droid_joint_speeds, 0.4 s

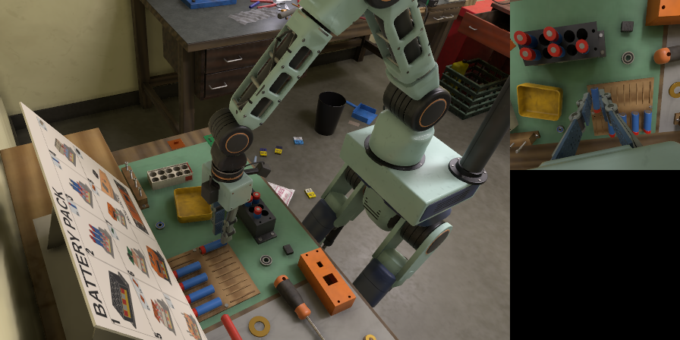R joints 4 33 -3 113 2 34 -16, 475 -47 57, 0 0 -100, -14 99 0, 19. Torso joints 370. Base. Camera 790 469 795, -44 -60 -67, -85 51 11

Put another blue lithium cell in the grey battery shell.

[0.35, 0.09, 0.44, -0.18, -0.39, 0.17, -1.35, 0.86, 0.000, 0.000, 0.000, 0.000]
